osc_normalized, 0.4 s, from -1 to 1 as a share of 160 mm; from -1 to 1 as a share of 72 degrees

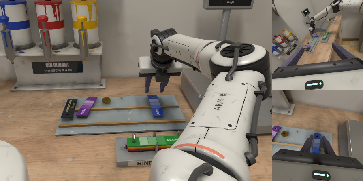R 705 -507 68, 57 -13 -81, -22 -97 0, 42. L 361 15 279, 39 -84 -38, -91 -29 -30, 128. Camera -45 -192 458, 85 -28 -44, -31 -95 1

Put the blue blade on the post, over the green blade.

[0.001, 0.001, -0.184, 0.000, 0.000, 0.000, 0.35, 0.000, 0.000, 0.000, 0.000, 0.000, 0.000, -1.00]
